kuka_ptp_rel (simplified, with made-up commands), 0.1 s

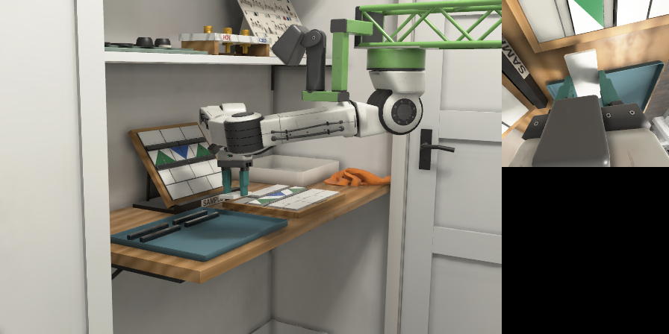R joints -48 81 86 91 -82 -98 43, 812 11 73, -7 4 -100, -100 -7 6, 48. Torso joints 394. Base. Camera -282 1457 438, 58 -80 -16, -81 -58 1

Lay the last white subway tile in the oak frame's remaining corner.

PTP_REL {A1 3.38, A2 0.04, A3 -0.36, A4 -2.59, A5 0.08, A6 0.07, A7 -0.77}
GRIP(38.0)
